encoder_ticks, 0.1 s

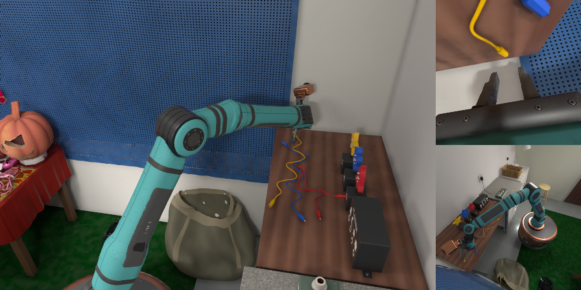R joints -25 29 82 54 41 -78, 906 518 60, 28 72 -63, -94 35 -1, 35. Base. Camera 287 -709 873, 18 81 -56, 97 -23 -3
1763,2376,2982,2660,2518,1159,35,0,0,2048

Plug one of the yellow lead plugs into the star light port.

1764,2377,2982,2662,2518,1157,38,0,0,2048
